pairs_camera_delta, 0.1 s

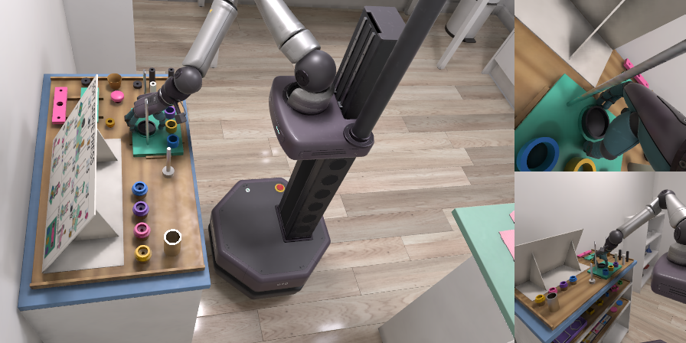R -341 -139 1375, -20 46 87, -96 6 -26, 65, tips 15 7 124, 24 87 125, 6 87 125, -10 40 65, -22 39 57. Base. Camera 1116, 17 -58 -79

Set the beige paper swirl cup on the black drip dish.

position x=+5 y=-16 z=-22 grip=-1 thumb thumb_x=+0 thumb_y=-1 thumb_z=+0 index index_x=+0 index_y=+1 index_z=+0 middle middle_x=+0 middle_y=+1 middle_z=+0 ring ring_x=+0 ring_y=+0 ring_z=+1 little little_x=+0 little_y=+0 little_z=+2 | base forward=+0 left=+0 turn_left=+0.0
